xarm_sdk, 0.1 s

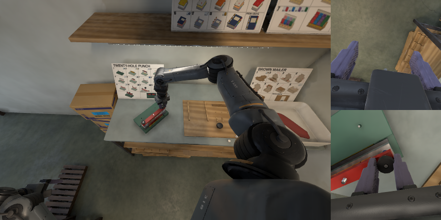R 490 -435 111, 0 0 -100, -45 -89 0, 29. L 604 303 151, 0 0 -100, 58 -82 0, 94. Base. Camera 200 -57 811, 31 -44 -85, -82 -57 0
right.set_servo_cartesian([490.4, -434.8, 110.6, 179.9, -0.3, -26.7])
right.set_gripper_position(264)
left.set_servo_cartesian([604.0, 302.9, 151.3, -179.9, -0.1, 35.1])
left.set_gripper_position(850)
base.move(0.0, 0.0, 0.0)

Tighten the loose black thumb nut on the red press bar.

right.set_servo_cartesian([489.3, -433.1, 110.6, 179.9, -0.3, -56.2])
right.set_gripper_position(210)
left.set_servo_cartesian([603.5, 302.9, 151.0, -179.9, -0.1, 35.1])
